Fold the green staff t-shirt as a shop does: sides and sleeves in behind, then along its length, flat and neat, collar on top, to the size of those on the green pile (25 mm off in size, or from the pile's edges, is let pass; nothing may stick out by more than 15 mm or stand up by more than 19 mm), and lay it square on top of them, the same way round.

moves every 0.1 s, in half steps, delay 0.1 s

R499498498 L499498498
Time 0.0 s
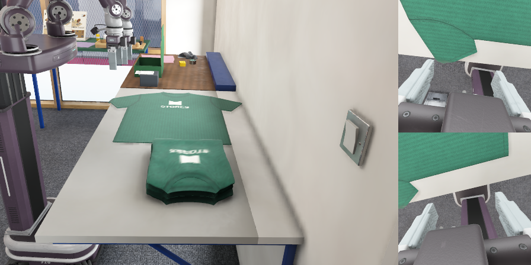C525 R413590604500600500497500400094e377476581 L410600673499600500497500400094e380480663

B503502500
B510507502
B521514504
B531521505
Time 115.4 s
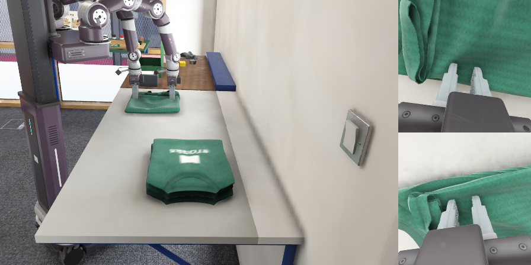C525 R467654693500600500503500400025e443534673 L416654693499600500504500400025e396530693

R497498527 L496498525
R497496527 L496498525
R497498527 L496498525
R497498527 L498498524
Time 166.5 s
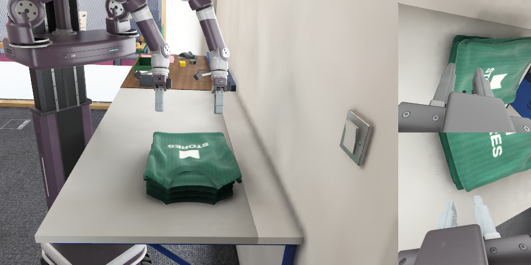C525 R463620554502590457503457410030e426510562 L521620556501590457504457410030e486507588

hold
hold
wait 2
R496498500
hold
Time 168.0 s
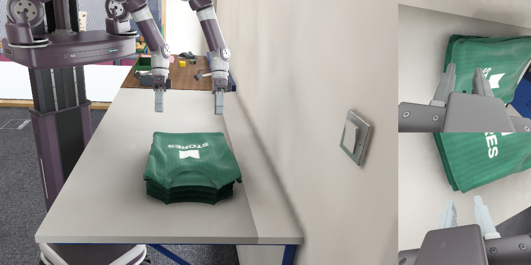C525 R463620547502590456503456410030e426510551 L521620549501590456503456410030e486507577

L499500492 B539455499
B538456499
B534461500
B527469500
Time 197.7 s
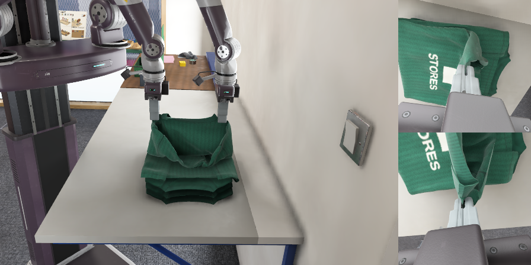C525 R465603502500600507503507400003e424488489 L519603504500600503503503400002e482487519

R496448550498500501500 L496450550498500501500
R495450548 L496450550
R495450548498500501500 L496450550500500500500
R494454546 L497452547498500501500
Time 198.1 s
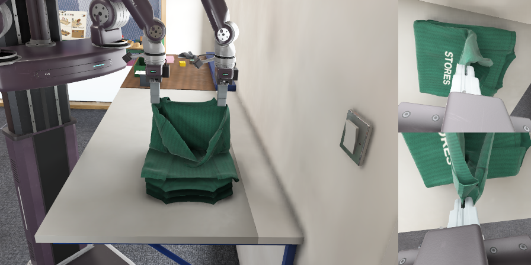C525 R464593513500600505503505400003e419483495 L519593515500600501503501400002e478478527

R495456544 L495456544
R495462539 L497460538
R497466532500500500500 L497464534
R497470528 L497470528
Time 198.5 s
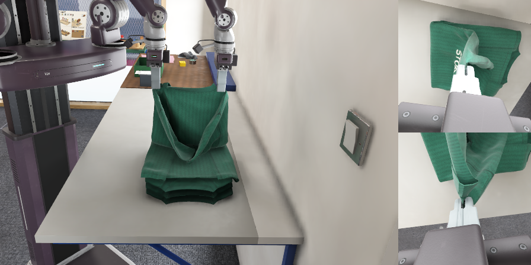C525 R464584522500600504503504400003e416480498 L518584524500600500503500400002e475472533

R495474524 L498474525
R496480521 L496478521500500500500
R496484517 L496482517
R497490508
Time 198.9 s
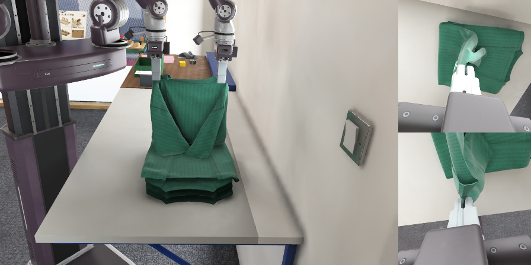C525 R464579527500600504503504400003e415479500 L518580529500600500503500400002e472470536

hold
hold
hold
R496498500
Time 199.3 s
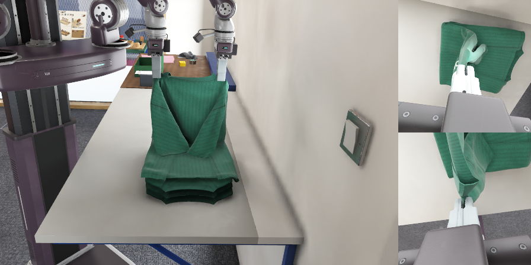C525 R464579527500600504503504400003e414479500 L518579529500600500503500400002e472470536

hold
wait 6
R497498497 L497496499
R496498495 L498496495 B499501500
R497498493 L496498491 B497503500
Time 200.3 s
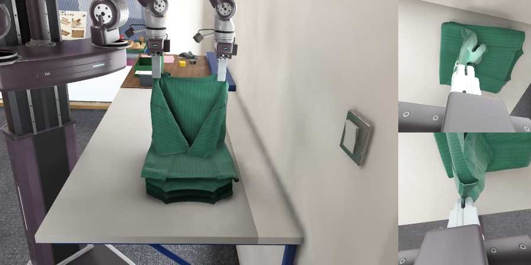C525 R464579527500600504503504400003e414478500 L518579529500600500503500400002e472470536

R497498488 L497498488 B496505500
R498498486 L497498488 B495506500
R499498483 L497498484 B494507500
R497498479 L497498479 B493507500
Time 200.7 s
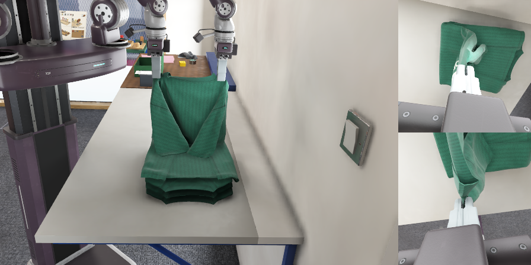C525 R464579527500600504503504400003e414478501 L518579529499600500503500400002e472470538

R496498476 L498496475 B492508500
R497498473 L497496473 B492510500
R499498472 L498498470 B491511500
R499498472 L501498471 B490511500
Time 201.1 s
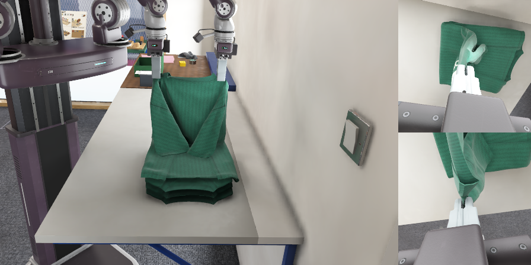C525 R464579527500600504503504400003e414477504 L518579529500600501503501400002e472471540

R497498469 L500498470 B489512500
R496498467 L496496467 B489513500
R498498466 L496498467 B489513500
R498498466 L498498466 B489512500
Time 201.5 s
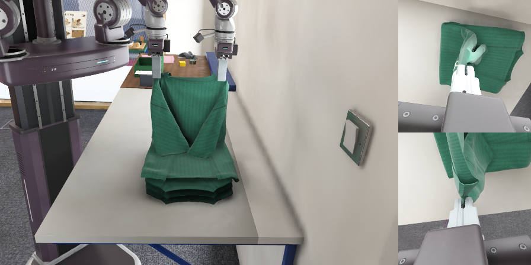C525 R464579527500600504503504400003e414475507 L518579529500600501503501400002e472471543

R498498466 L498498466 B489512500
R498498466 L497498464 B489513500
R496498467 L496498467 B489513500
R497498469 L498498470 B489512500
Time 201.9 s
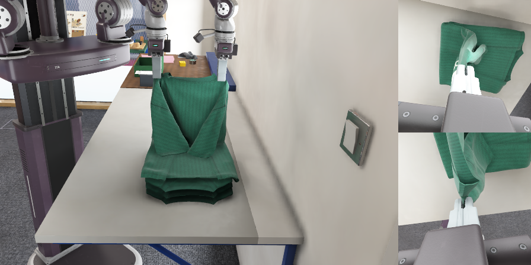C525 R464579527500600504503504400003e414474510 L518579529500600501503501400002e472473547

R498498470 L498496470 B490511500
R496498471 L498496470 B490510500
R497498473 L499498472 B491510500
R498498475 L498498475 B492509500
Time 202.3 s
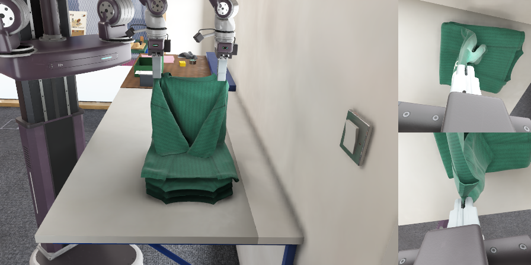C525 R464579527500600504503504400003e414474513 L518579529499600501503501400002e472474550

R497498479 L497498479 B493508500
R498500481 L499498483 B494507500
R498500486 L495498485 B495506500
R497498488 L497498488 B496504500
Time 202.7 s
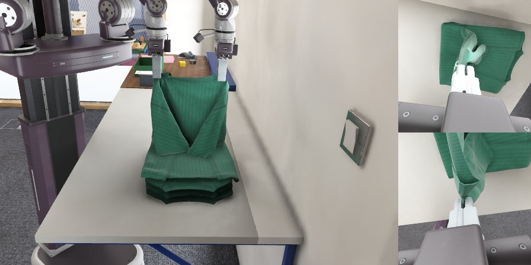C525 R464579527500600504503504400003e414474515 L519579529500600500503500400002e472475552

L497498493 B497503500
R496498495 L496496495
R497498497
hold
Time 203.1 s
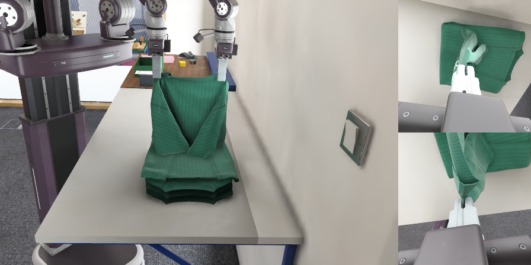C525 R464579528500600504503504400003e414474516 L518579530500600500503500400002e472475552

hold
hold
hold
hold
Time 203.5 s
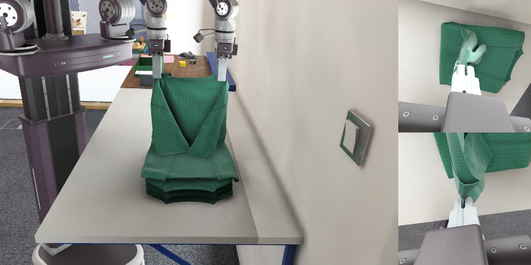C525 R464579527500600504503504400003e414473516 L519579529500600500503500400002e472475552

B498502500
B492509500
B482520500
B473530500
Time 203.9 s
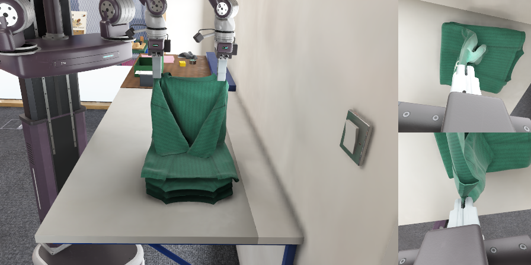C525 R464579529500600505503505400003e413473521 L518579531500600501503501400002e472475558

B466538500
B461543500
B458546499
B459545499
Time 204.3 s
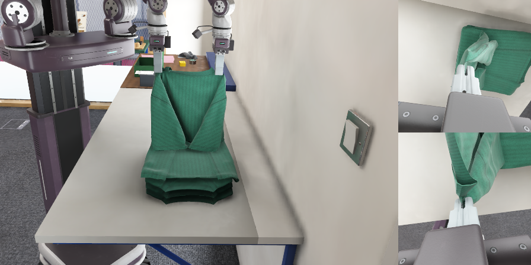C525 R463578553500600504503504400003e412473544 L517579555500600500503500400002e471475581

B463541500
B470534500
B478524500
B487513500
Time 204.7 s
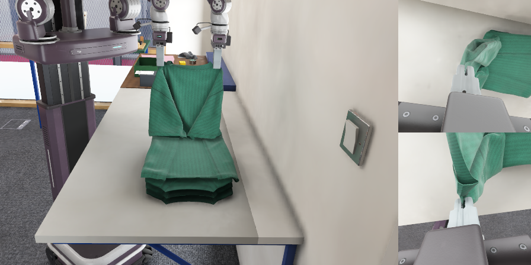C525 R463579575500600504503504400003e412473563 L517579577500600500503500400002e471475600

hold
hold
hold
hold
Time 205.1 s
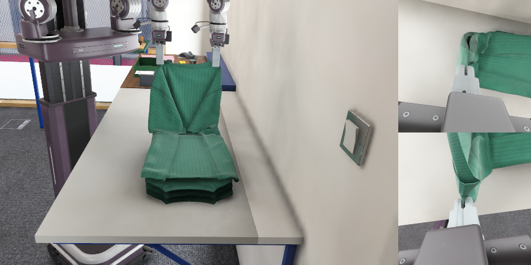C525 R462579576500600504503504400003e412473565 L516579578500600501503501400002e470475601

hold
hold
hold
hold
